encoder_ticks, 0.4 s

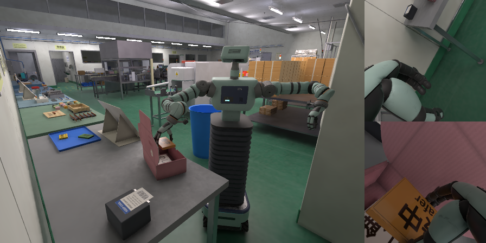R joints 48 60 -34 90 71 -115 118, 560 -418 135, 1 -2 -100, 58 -81 2, 68, tips 12 -3 104, 18 77 105, 4 78 105. L joints -13 92 18 116 121 -62 -18, 396 398 198, 13 11 -98, -64 76 0, 34, tips 13 -16 104, 18 -63 105, 3 -62 105. Torso joints 290. Base. Camera 1426 -199 545, -94 -13 -31, -13 99 -1
2590,2731,1666,3075,2861,738,3394,68,12,-3,104,18,77,105,4,78,105,1899,3100,2254,3363,3423,1343,1846,34,13,-16,104,18,-63,105,3,-62,105,290,0,0,2048

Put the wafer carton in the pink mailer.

2545,2674,1625,2989,2727,875,3363,53,13,26,103,17,57,104,4,68,105,1899,3099,2255,3363,3423,1342,1846,34,13,-16,104,18,-62,105,3,-62,105,290,0,0,2048
